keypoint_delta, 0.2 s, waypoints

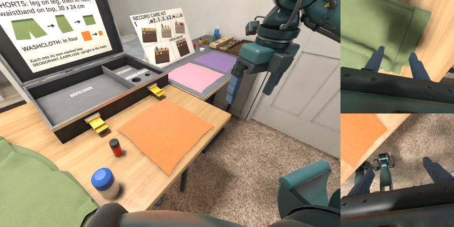R 204 217 316, -1 100 -1, 94 1 34, 108. L -595 314 221, 1 100 -1, -73 1 68, 56. Base. Head -20 42. Camera 1183, 0 67 74, 100 0 0

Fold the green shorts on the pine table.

R500500501499500499499500498 L486537517498499500498500500 B500500499 E501500
